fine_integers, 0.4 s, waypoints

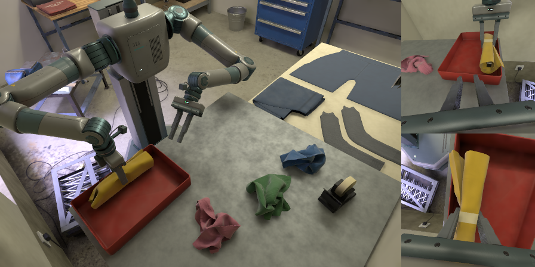R 494 -460 65, 0 0 -100, 100 2 0, 43. L 534 -205 112, 25 -80 -55, -95 -30 0, 30. Base. Camera 1131 -593 887, -51 45 -73, 70 71 -5
49397,-46003,6549,22025,22393,27,4319,53379,-20498,11205,19032,-13961,10264,3013,0,0,0

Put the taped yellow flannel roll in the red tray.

49332,-45988,4699,22072,22450,-18,3337,53368,-20485,11218,19060,-13950,10223,3013,-17,-3,3
